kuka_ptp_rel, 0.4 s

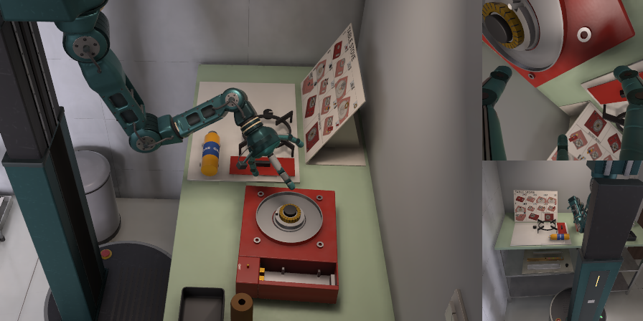R joints -11 12 104 -46 -82 -93, 565 2 140, 52 0 -86, -26 95 -15, 148, tips 0 -88 150, 77 44 150, -77 44 150. Torso joints 737. Base. Camera 474 -1227 1370, -2 71 -70, 100 3 1

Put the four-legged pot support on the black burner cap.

PTP_REL {A1 -7.71, A2 -1.68, A3 1.18, A4 -0.61, A5 2.16, A6 -0.65}
SET_thumb({thumb_x 0.0, thumb_y -4.9, thumb_z -3.1})
SET_index({index_x 2.7, index_y 1.7, index_z -2.5})
SET_middle({middle_x -3.2, middle_y 1.7, middle_z -2.5})
